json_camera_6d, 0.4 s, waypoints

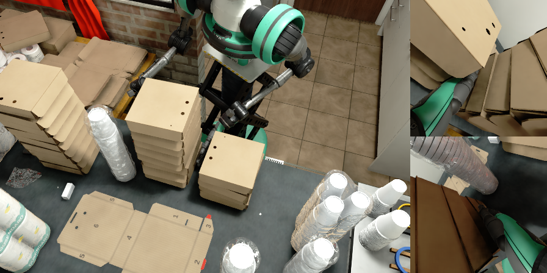R -174 -14 1313, 81 58 -10, -54 80 28, 29, tips 56 104 74, 26 141 100, 5 154 102, -18 145 98, -40 123 85. L -51 10 1309, -98 5 19, -5 -100 5, 29, tips 55 -104 75, 26 -141 100, 5 -154 102, -18 -145 98, -39 -121 88. Base. Camera 1192, -2 -55 -83
{"right": {"position": [-0.174, -0.014, 1.313], "rotation": [-0.238, 0.173, -0.956, -0.536, 0.797, 0.278], "gripper": 0.029, "thumb": [0.056, 0.104, 0.074], "index": [0.026, 0.141, 0.100], "middle": [0.005, 0.154, 0.102], "ring": [-0.018, 0.145, 0.098], "little": [-0.040, 0.123, 0.085]}, "left": {"position": [-0.051, 0.010, 1.309], "rotation": [-0.193, -0.038, -0.980, -0.047, -0.998, 0.048], "gripper": 0.029, "thumb": [0.055, -0.104, 0.075], "index": [0.026, -0.141, 0.100], "middle": [0.005, -0.154, 0.102], "ring": [-0.018, -0.145, 0.098], "little": [-0.039, -0.121, 0.088]}, "base": [0.000, 0.000, 0.000]}

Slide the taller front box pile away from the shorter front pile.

{"right": {"position": [-0.173, -0.012, 1.313], "rotation": [-0.239, 0.174, -0.955, -0.537, 0.796, 0.279], "gripper": 0.028, "thumb": [0.056, 0.104, 0.074], "index": [0.027, 0.143, 0.097], "middle": [0.005, 0.154, 0.102], "ring": [-0.018, 0.145, 0.098], "little": [-0.040, 0.124, 0.085]}, "left": {"position": [-0.054, 0.017, 1.304], "rotation": [-0.195, -0.038, -0.980, -0.049, -0.998, 0.048], "gripper": 0.029, "thumb": [0.056, -0.104, 0.075], "index": [0.026, -0.144, 0.097], "middle": [0.005, -0.153, 0.102], "ring": [-0.018, -0.145, 0.097], "little": [-0.040, -0.122, 0.085]}, "base": [0.000, 0.000, 0.000]}
